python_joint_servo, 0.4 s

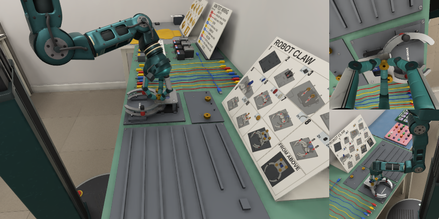R joints -5 -12 110 -39 -89 -103, 327 -48 69, 0 0 -100, -27 96 0, 19, tips 0 -18 152, 15 9 151, -15 9 152. Torso joints 811. Base. Camera 17 -581 446, 43 69 -58, 84 -54 -2
arm.servo_j([-0.086, -0.206, 1.915, -0.681, -1.556, -1.796])
arm.gripper.move(0.019)
arm.move_thumb(0.000, -0.018, 0.152)
arm.move_index(0.015, 0.009, 0.151)
arm.move_middle(-0.015, 0.009, 0.152)
torso.move(0.811)
base.move(0.000, 0.000, 0.000)

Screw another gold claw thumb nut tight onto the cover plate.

arm.servo_j([-0.065, -0.079, 1.798, -0.686, -1.949, -1.345])
arm.gripper.move(0.005)
arm.move_thumb(0.000, -0.017, 0.152)
arm.move_index(0.014, 0.008, 0.151)
arm.move_middle(-0.014, 0.008, 0.152)
